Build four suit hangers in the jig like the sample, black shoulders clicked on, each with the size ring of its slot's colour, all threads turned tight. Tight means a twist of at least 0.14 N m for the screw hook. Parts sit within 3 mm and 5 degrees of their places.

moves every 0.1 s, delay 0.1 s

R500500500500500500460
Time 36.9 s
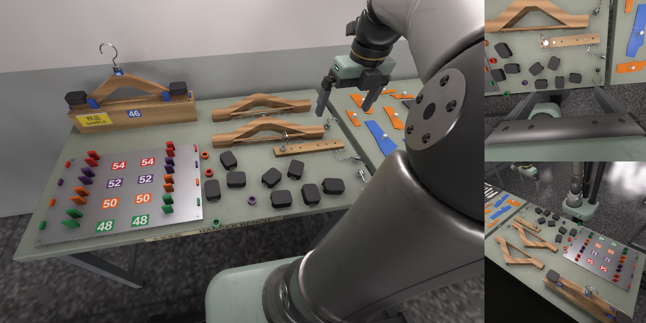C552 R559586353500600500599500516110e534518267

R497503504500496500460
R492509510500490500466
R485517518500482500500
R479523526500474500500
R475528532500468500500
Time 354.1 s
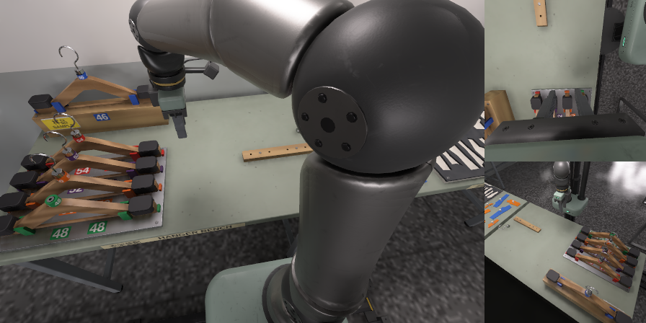C552 R462594347496600499535500406036e519520277

R511504508499465502500
R512504508500464503500
R514505509500463504500
R516506511500463504500
R517507512500463504500
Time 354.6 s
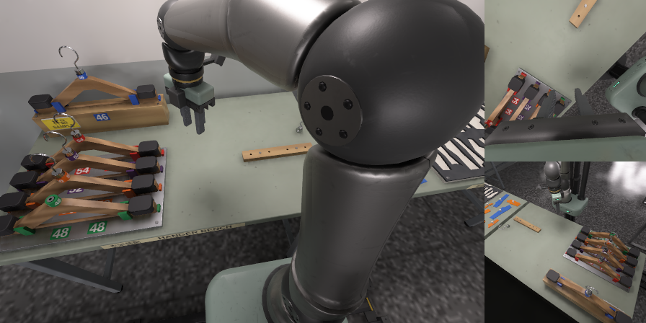C552 R469597351493600494586504450036e521521280

R520507513500463505500
R523508515500463506500
R525510517501463506500
R528511519501463507500
R531512521501464507500
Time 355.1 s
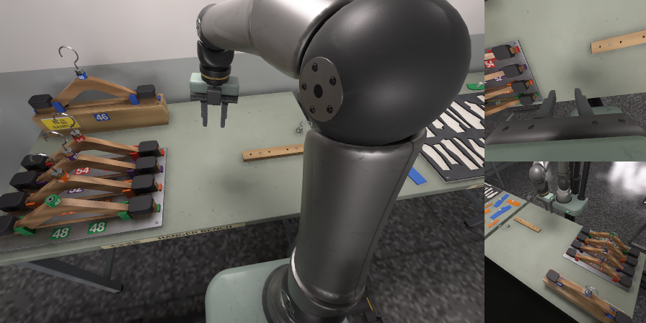C552 R482602360487598488597515517036e522522286

R535514524501464508500
R537516526501465508500
R540517527502466509500
R541518527502466510500
R542519528503466510500
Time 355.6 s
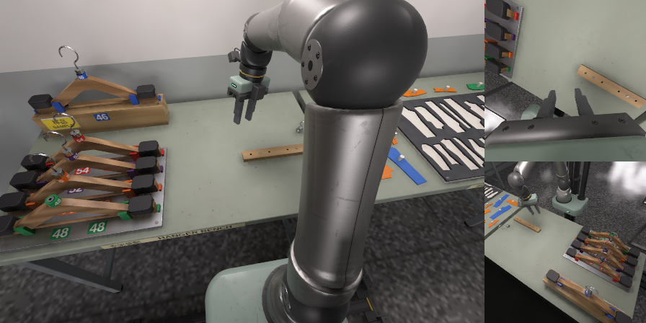C552 R503611374481596480563527573036e527527301

R542521529504466510500
R543522528504467511500
R544524529505467511500
R545526530506467511500
R545527530506467512500
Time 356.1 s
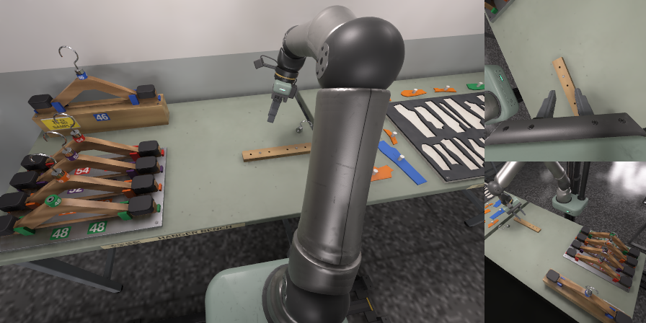C552 R527623390476594474502527596036e539539320

R546527530506468512500
R546528531507468512500
R545528530507469512500
R542526527507471511500
R537523524507475510500
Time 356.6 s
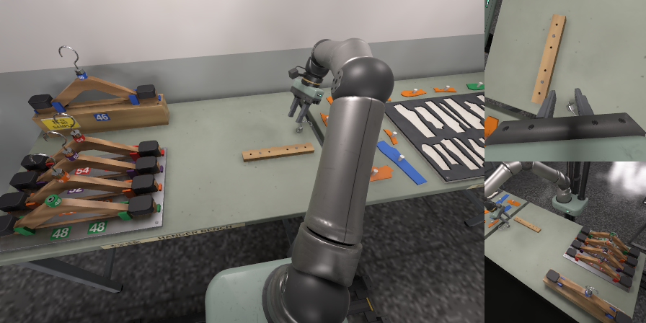C552 R552638406472591469443510581036e555562338

R527517518505481508500
R518512512503488505500
R509505506502494502500
R502501502501498501500
R499500500
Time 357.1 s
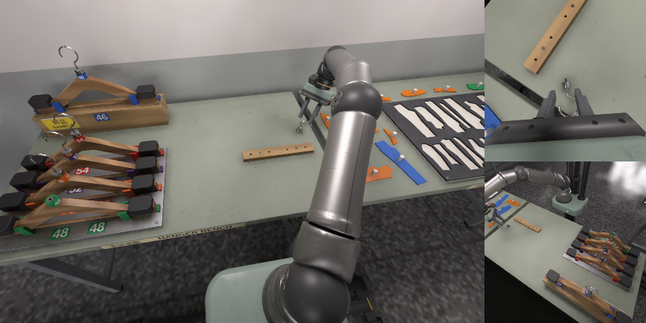C552 R561643412470590468427500568036e560575344

hold
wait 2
R499500500
hold
R499500500
hold
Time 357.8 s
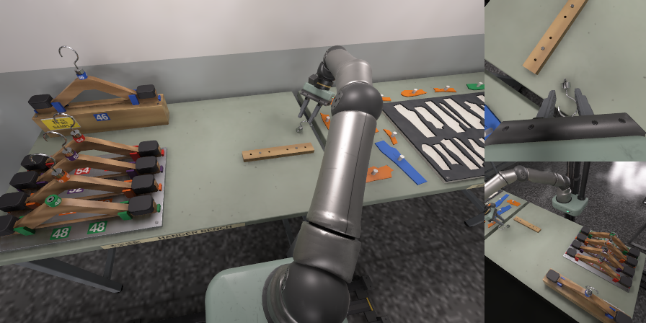C552 R560643412470590468427500568036e560575344

hold
R495505496500499500500
R491511491500497500500
R491516490500497500500
R493520493500498500500
R497520496
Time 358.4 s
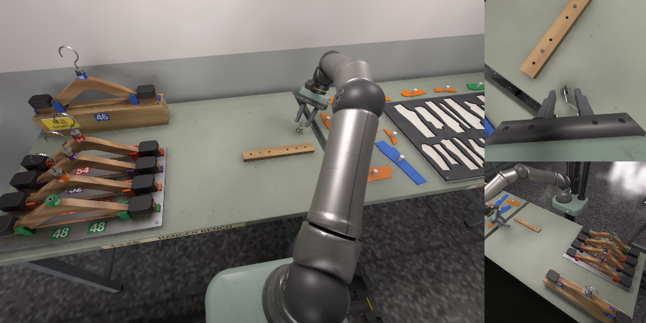C552 R557649409471590467425500566036e560572342

R499517499
R500510500
R500504500
hold
R500500500500500499464
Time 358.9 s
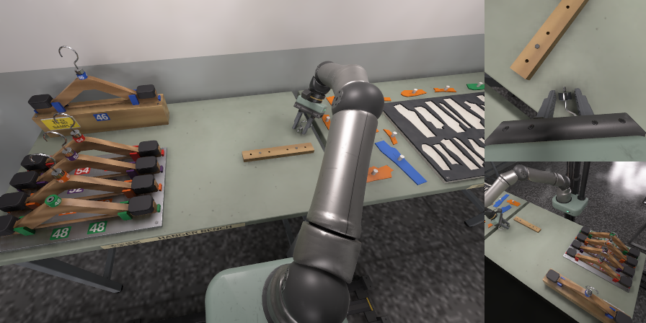C552 R556655408471590467424500565036e560573343

hold
R500499500
hold
hold
hold
R499491500
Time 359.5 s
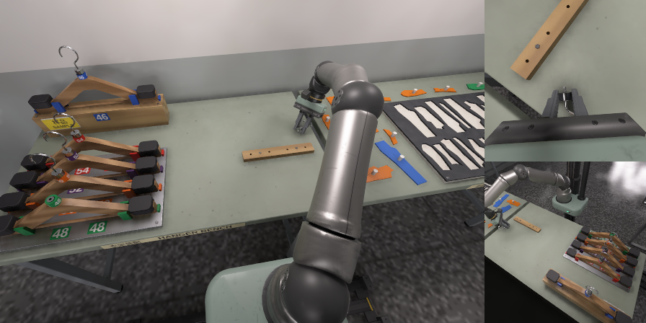C552 R556655408472590467424501565023e560573343

R496482499
R488479497500499500500
R479482494
R467486490500499500500
R456489487
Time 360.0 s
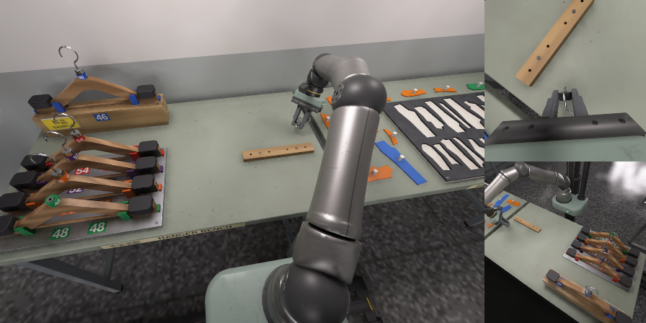C552 R550646406473590467424501565023e556565339

R447490485500499499500
R444489483501498499500e472474488
R443489483501498499500
R443489483500499499500
R444490483500499499500
